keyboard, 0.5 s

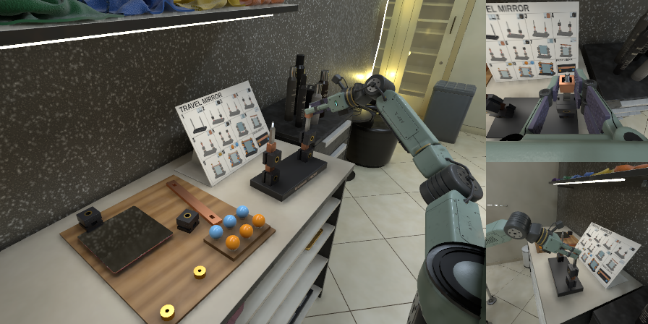R 254 389 1054, -64 50 59, 67 0 74, 25. Base. Camera 625, 1 50 87, 100 -1 0

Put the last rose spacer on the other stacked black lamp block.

> f53 x12
